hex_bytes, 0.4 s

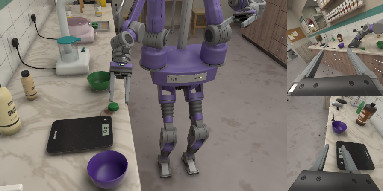R -87 495 736, -1 56 -83, -99 -14 -8, 42. L 341 309 969, -65 7 -75, -72 27 65, 80. Camera 619, 0 55 84, 100 0 0

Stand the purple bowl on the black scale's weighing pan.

A83783BF47A07177D7799800800800800800800000
